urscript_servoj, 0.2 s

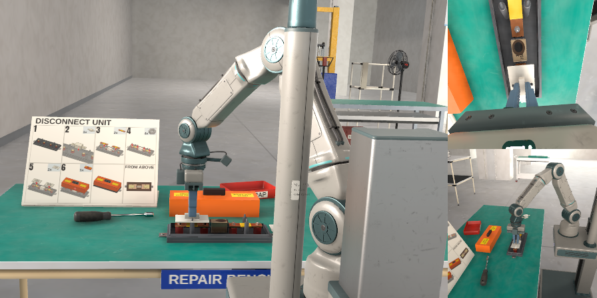R joints -29 24 10 108 -5 48 -48, 438 284 921, 0 0 -100, -100 2 0, 11. Torso joints 469. Base. Camera -860 358 1339, 98 -12 -18, -11 -99 4
servoj([-0.4999, 0.4213, 0.1750, 1.8917, -0.0896, 0.8373, -0.8302])
rq_move(230)
set_torso([0.469])
set_base([0.000, 0.000, 0.0000])

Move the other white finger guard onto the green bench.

servoj([-0.4981, 0.4112, 0.1771, 1.8851, -0.0871, 0.8537, -0.8320])
rq_move(255)
set_base([0.000, 0.000, -0.0003])
